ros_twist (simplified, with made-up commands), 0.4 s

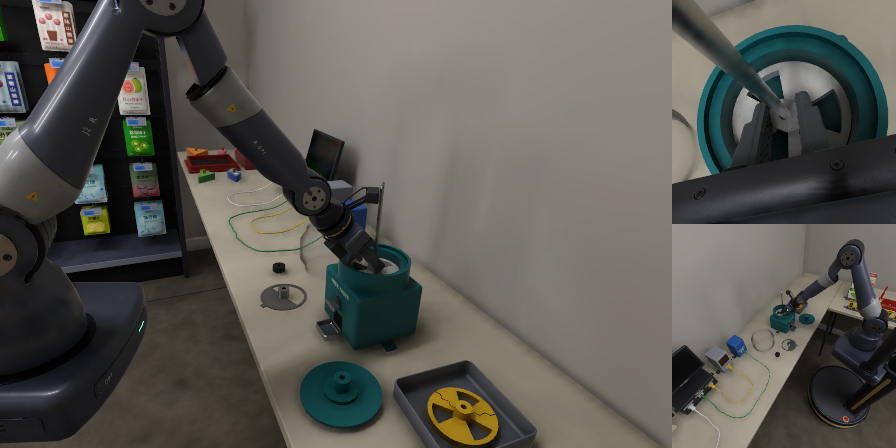R 598 202 151, 64 24 -73, 34 -94 0, 23. Camera 439 -480 518, 10 92 -39, 99 -9 5

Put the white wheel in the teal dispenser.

twist: {linear: {x: -0.001, y: -0.001, z: -0.004}, angular: {x: 0.00, y: 0.00, z: 0.00}}
gripper: {position: 0.017}
